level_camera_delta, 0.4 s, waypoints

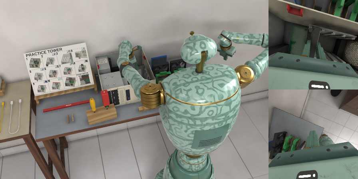R 517 1159 1415, 22 94 25, 75 1 -67, 0. L -57 1316 1549, 33 94 8, 23 0 -97, 20. Base. Camera 2238, -4 70 71, 100 6 0

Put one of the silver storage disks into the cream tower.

R500500500 L500503499500500501514 B500500500
